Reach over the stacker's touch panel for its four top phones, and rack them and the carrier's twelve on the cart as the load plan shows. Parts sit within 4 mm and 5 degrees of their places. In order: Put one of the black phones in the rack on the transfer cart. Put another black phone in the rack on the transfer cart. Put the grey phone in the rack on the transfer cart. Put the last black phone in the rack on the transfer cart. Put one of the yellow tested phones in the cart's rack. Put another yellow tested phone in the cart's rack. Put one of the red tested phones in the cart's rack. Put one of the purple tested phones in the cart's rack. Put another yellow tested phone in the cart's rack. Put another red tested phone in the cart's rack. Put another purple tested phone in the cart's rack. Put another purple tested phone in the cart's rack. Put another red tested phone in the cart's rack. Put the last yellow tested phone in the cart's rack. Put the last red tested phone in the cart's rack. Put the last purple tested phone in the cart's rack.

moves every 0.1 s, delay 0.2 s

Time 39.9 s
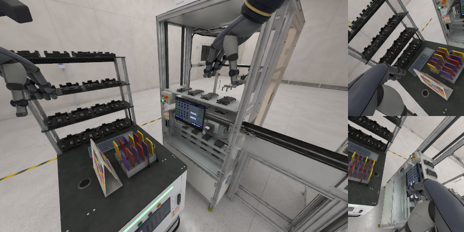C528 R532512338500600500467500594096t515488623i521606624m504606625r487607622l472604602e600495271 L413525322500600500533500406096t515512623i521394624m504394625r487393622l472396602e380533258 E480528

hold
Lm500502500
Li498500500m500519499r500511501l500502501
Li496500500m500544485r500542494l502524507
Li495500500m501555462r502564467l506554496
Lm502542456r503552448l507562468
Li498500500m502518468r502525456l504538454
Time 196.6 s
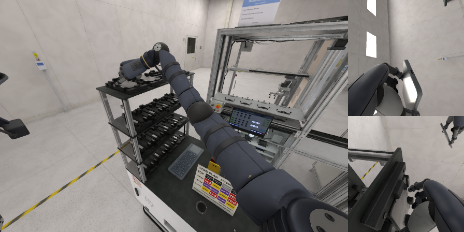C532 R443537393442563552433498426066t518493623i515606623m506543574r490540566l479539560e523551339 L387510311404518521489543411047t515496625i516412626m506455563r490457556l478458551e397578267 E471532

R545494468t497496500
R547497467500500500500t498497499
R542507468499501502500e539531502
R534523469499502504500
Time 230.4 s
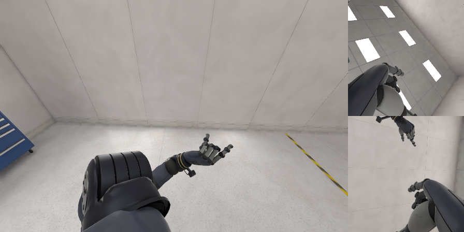C534 R601617240563526573448446566071t515488623i515606623m506543574r490540566l479539560e518630153 L541581329564445554462539584072t515512623i515394623m506456574r490459566l478461559e441629283 E557534

B446495580
B448495577
B450496574
B452496571
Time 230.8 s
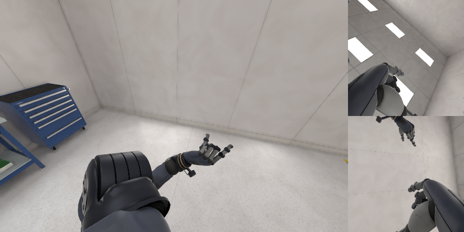C534 R601617240564526573448446566071t515488623i515606623m506543574r490540566l479539560e518630153 L541581329564445554462539584072t515512623i515394623m506456574r490459566l478461559e440629283 E557534

B454496568
B456496564
B459497559
R501500499 B462497554
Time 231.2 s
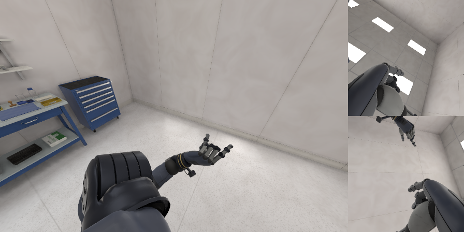C534 R601617240564526573448446566071t515488623i515606623m506543574r490540566l479539560e518630153 L541581329564445554462539584072t515512623i515394623m506456574r490459566l478461559e440629283 E557534

L502500499 B466497549
B469498543
B472498536
B476498532
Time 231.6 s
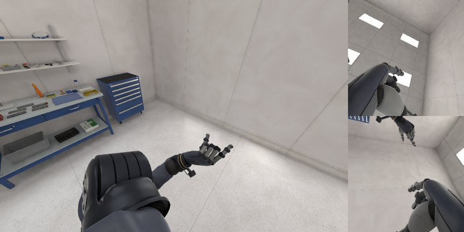C534 R601617240564526573447446566071t515488623i515606623m506543574r490540566l479539560e518630153 L541581329564445554462539584072t515512623i515394623m506456574r490459566l478461559e439629282 E557534

R501501499 B480499526
B484499520
B487499516
R501500500 L503500500 B491499512
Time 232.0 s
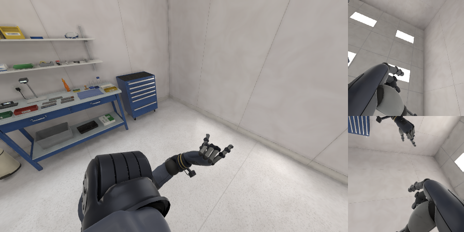C534 R601617240564526573447446566071t515488623i515606623m506543574r490540566l479539560e519630153 L541581329564445554462539584072t515512623i515394623m506456574r490459566l478461559e438629281 E557534

R501500500 B495499506
hold
hold
hold
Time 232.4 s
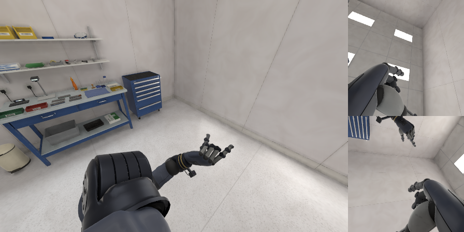C534 R601617240564526573448446566071t515488623i515606623m506543574r490540566l479539560e518630153 L542581329564445554462539584072t515512623i515394623m506456574r490459566l478461559e437629280 E557534

hold
L499500500
hold
hold
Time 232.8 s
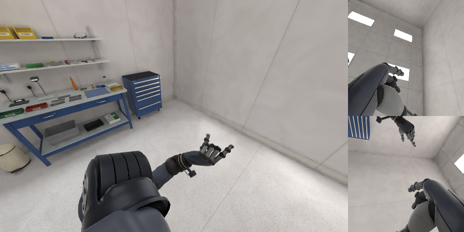C534 R601617240563526573448446566071t515488623i515606623m506543574r490540566l479539560e517630153 L541581329564445554462539584072t515512623i515394623m506456574r490459566l478461559e436629280 E557534

hold
hold
B500500500
B499500499
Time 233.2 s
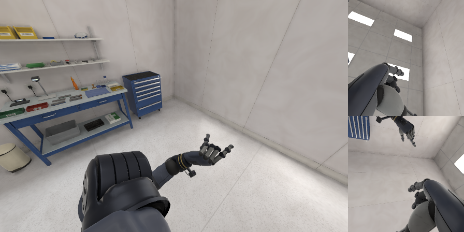C534 R601617240563526573448446566071t515488623i515606623m506543574r490540566l479539560e518630153 L541581329564445554462539584072t515512623i515394623m506456574r490459566l478461559e436629280 E557534

B492500493
B479500481
B465501465
R495498495 L495497495 B453503450
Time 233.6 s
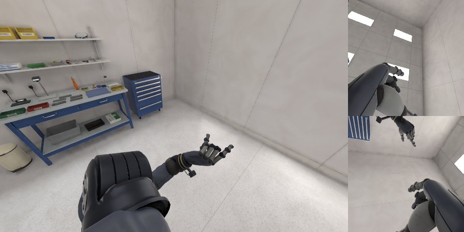C535 R601617240563527573448446566071t515488623i515606623m506543574r490540566l479539560e517630152 L541581328564445554462539584072t515512623i515394623m506456574r490459566l478461559e436629280 E557534

B445504443
B440504441
R499499500 B438505441
B439505443
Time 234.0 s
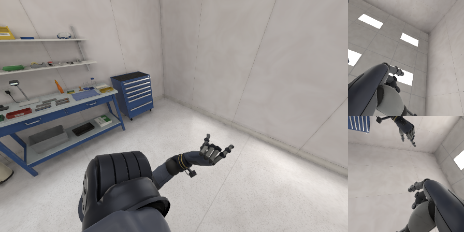C534 R601617240563526573448446565071t515488623i515606623m506543574r490540566l479539560e522630156 L542581329564445554462538584072t515512623i515394623m506456574r490459566l478461559e438630282 E557534

B445505450
B454504460
B466503471
L503502503 B480502485
